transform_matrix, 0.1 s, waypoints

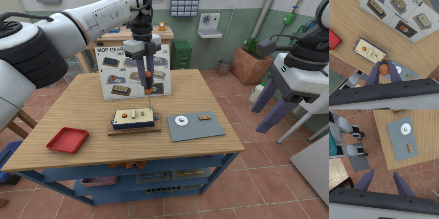R 409 -270 1090, 0 0 -100, 96 -27 0, 71. L 611 92 1081, 0 0 -100, 76 -65 0, 29. Camera 151 3 1369, 71 2 -70, 3 -100 0
right matrix: 0.274 0.962 0.000 0.409 0.962 -0.274 -0.003 -0.270 -0.003 0.000 -1.000 1.090; gripper: 0.071
left matrix: 0.652 0.758 -0.003 0.611 0.758 -0.652 0.001 0.092 -0.001 -0.003 -1.000 1.081; gripper: 0.029

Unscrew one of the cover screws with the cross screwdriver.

right matrix: 0.274 0.962 -0.001 0.410 0.962 -0.274 -0.003 -0.269 -0.003 0.000 -1.000 1.090
left matrix: 0.194 0.981 0.002 0.612 0.981 -0.194 0.001 0.093 0.002 0.002 -1.000 1.079; gripper: 0.000
